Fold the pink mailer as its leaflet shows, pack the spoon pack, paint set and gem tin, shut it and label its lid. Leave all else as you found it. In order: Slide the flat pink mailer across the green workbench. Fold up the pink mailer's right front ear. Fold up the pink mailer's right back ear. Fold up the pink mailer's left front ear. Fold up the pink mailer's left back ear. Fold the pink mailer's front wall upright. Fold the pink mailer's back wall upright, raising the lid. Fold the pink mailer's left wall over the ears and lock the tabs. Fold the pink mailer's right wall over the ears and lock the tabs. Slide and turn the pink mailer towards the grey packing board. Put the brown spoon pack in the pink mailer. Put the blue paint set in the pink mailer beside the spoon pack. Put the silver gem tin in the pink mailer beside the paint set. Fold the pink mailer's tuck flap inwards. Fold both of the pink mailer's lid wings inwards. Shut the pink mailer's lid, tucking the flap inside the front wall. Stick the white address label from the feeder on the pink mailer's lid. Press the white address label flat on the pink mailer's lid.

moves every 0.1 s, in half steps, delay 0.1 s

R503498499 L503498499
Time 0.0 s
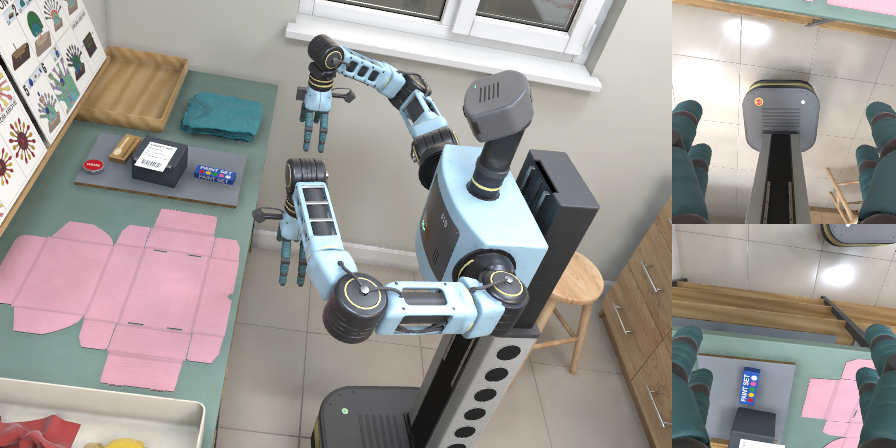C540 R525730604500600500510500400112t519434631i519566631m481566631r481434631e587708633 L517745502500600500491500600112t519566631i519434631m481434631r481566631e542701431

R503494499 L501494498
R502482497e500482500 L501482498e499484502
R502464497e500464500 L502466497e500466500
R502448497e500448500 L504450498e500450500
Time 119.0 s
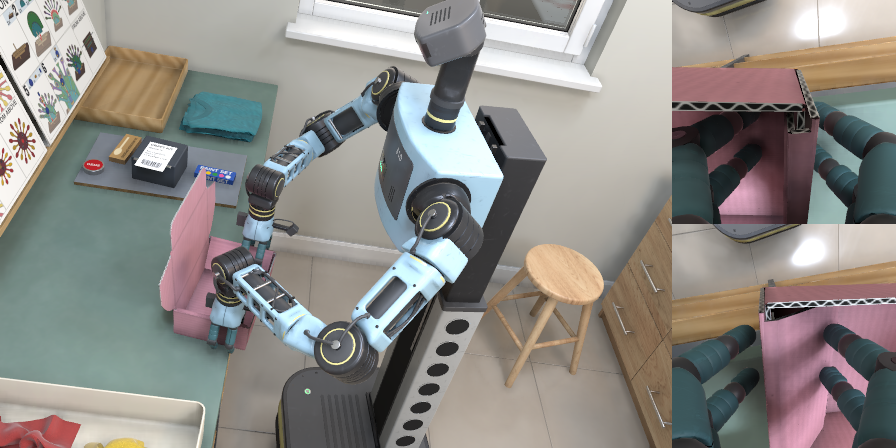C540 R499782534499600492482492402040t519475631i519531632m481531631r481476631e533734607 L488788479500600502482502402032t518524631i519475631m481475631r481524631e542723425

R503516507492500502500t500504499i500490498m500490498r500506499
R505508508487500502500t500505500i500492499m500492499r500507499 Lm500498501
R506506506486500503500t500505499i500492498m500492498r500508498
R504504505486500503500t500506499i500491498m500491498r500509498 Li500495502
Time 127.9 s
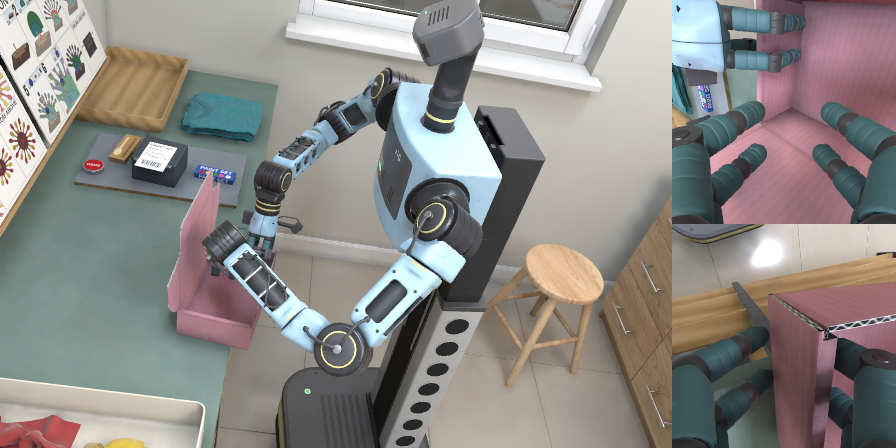C540 R500785538495595469483468407024t519480631i519520631m481520631r481480631e543731620 L485758506505582557489557419039t518531631i519476631m481476631r481528631e541723426

R492498486549500492500t500496500i500504500m500504500r500496500 L519506371424514506500t500495500i500499500r500497500
R492496486555500491500 L517516382417508511500t500498499i500503499m500503499r500496499
R495496490542500492500t500498500 L514540406426504511500t500497500i500500499m500499500r500499500
R499496495 L511568434443500510500t500497500i500501500m500500499r500499500
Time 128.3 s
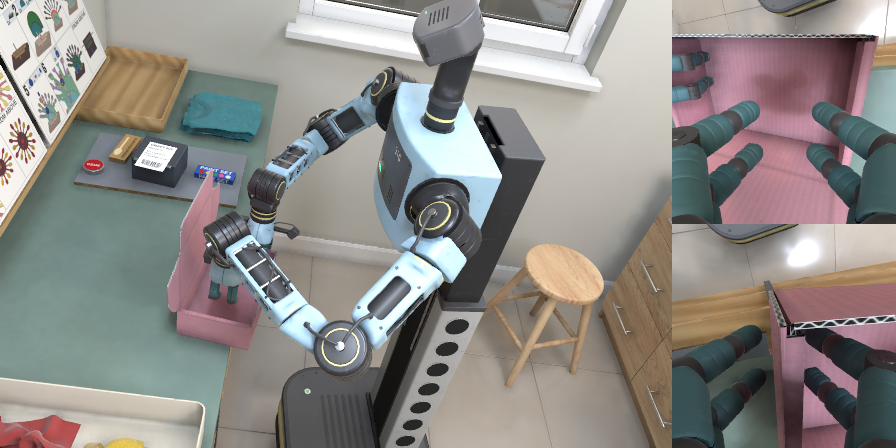C540 R499785536499600494482494402031t519476631i519523631m481523631r481477631e533734607 L488760486503598520482520404034t518527631i519476631m481477631r481525631e539716421

Rm500501500 L509588466466500505500i500504499m500504499r500496499
L507594485i500500501m500500501r500499500
L503590495m500499500e506518513
L501582498497500501500
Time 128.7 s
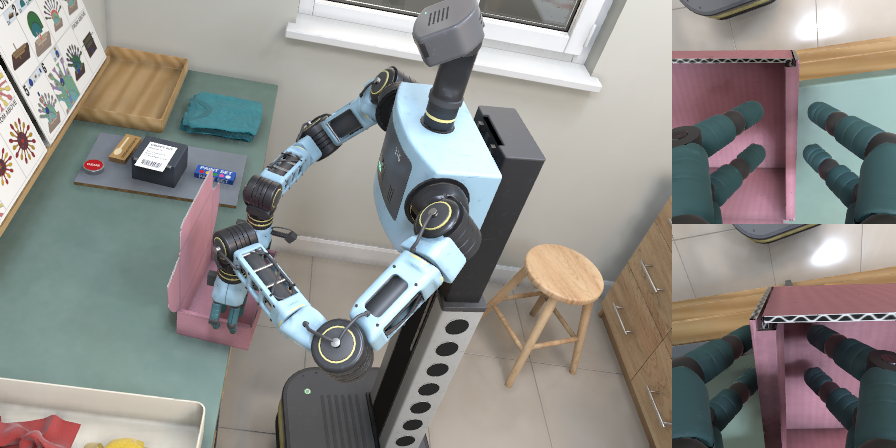C540 R499785536500600500482500402032t519476631i519524631m481524631r481476631e532734605 L489776480501600501482501402030t518524631i519477631m481478631r481523631e540719423

L501556498i500499500m500499500
hold
hold
hold
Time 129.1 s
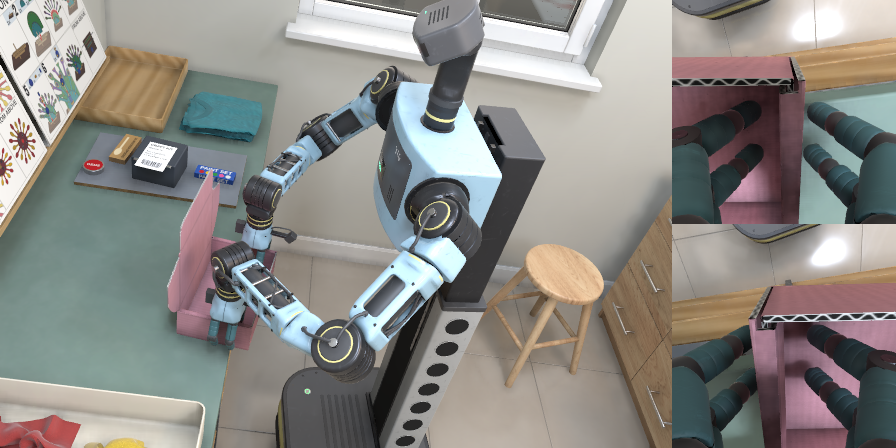C540 R499785536500600500482500402032t519476631i519524631m481524631r481476631e532734605 L488785479501600500482500402032t518524631i519476631m481476631r481524631e541721424

L502500501
hold
hold
L501500503
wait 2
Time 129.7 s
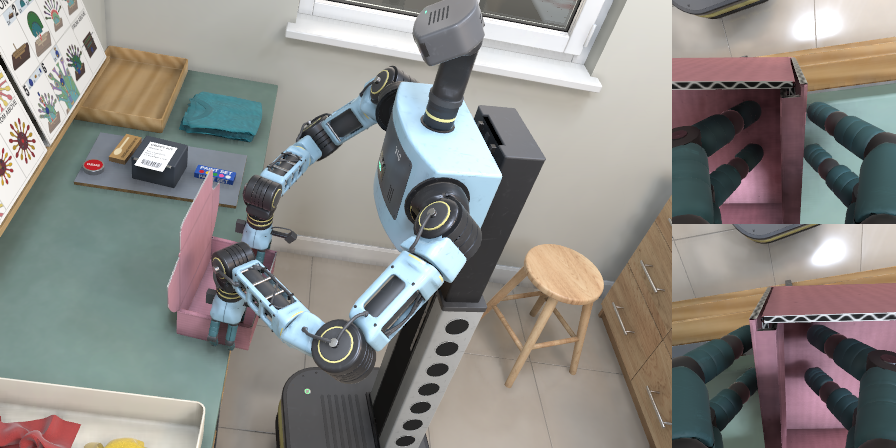C540 R499785536500600500482500402032t519476631i519524631m481524631r481476631e532734605 L488785479500600500482500402032t518524631i519476631m481476631r481524631e541721424

hold
R506500506500498500500t500502499i500498499m500497499r500502499 L507498497t500499500i500502500m500502500r500498500
R507500511t500506499i500492498m500492498r500508498 L510498492500498500500t500495499i500508498m500508498r500492498
R507498511t500505500i500495500m500495500r500505500 L510498492t500495500i500505500m500505500r500495500
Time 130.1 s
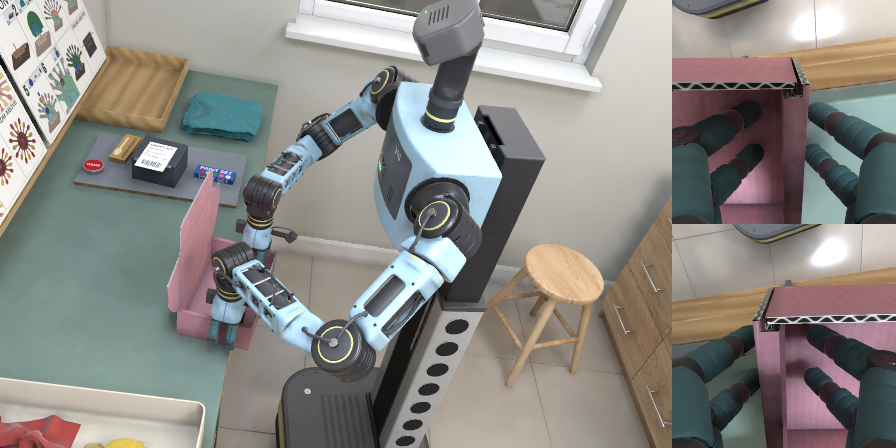C540 R500785537500600500483500401025t519479631i519520630m481520630r481480630e532734606 L489785479500600500482500402025t518521631i519480630m481480630r481520630e541721424

Rt500504501m500496501 Lt500496500i500504500m500504500r500496500
Rt500504501i500497501m500497501r500503501 Lt500496501i500503501m500503501r500497501
Rt500505500i500496500m500496500r500504500 L503500499t500496500i500504500m500504500r500496500
Rt500506500i500495500m500495500r500505500 Lt500495500i500505500m500504500r500496500
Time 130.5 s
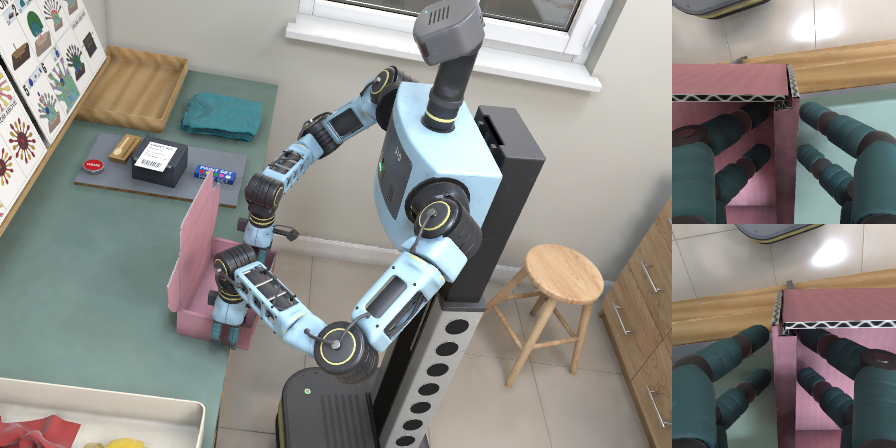C540 R500785537500600500483500401017t519484631i519517631m481517631r481483631e533734606 L490785478500600500483500402017t518517631i519483631m481483631r481516631e542721423

R503500499t500506500i500495500m500495500r500505500 Lt500495500i500505500m500504500r500495500
Rt500506500i500496500m500495500r500504500 Lt500495500i500505500m500504500
Rt500506500i500495500m500495500r500505500 Lt500495500i500505500m500504500r500496500
Rt500501499i500500501m500500499r500505500 Lt500495500i500501500m500504500r500495500
